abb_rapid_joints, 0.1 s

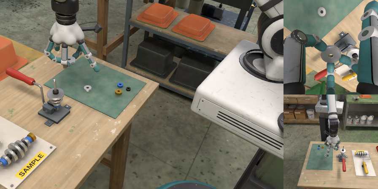R joints -18 43 91 0 46 -72, 621 179 161, 0 -1 -100, 0 100 -1, 37, tips 0 -26 133, 96 -32 143, 15 22 132, -16 21 132, -90 -29 145. Torso joints 815. Base. Camera 27 708 709, 37 -66 -65, -81 -57 12
MoveAbsJ [-17.7,43.3,91.0,-0.4,45.7,-72.1], vmax, fine, tool0;
g_MoveTo 36.9;
Set_thumb [0.0,-26.1,132.6];
Set_index [95.6,-31.6,142.7];
Set_middle [15.4,21.7,132.3];
Set_ring [-15.8,21.3,132.3];
Set_little [-89.6,-28.9,144.6];
Set_torso [815.2];
Set_base [0.0,0.0,0.0];

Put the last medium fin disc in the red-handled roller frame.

MoveAbsJ [-22.2,42.0,90.8,0.0,47.2,-67.9], vmax, fine, tool0;
g_MoveTo 22.3;
Set_thumb [0.0,-21.0,130.1];
Set_index [99.0,-32.2,140.7];
Set_middle [12.7,17.8,129.9];
Set_ring [-13.1,17.7,129.8];
Set_little [-89.6,-28.8,144.4];
Set_base [0.1,0.1,0.0];
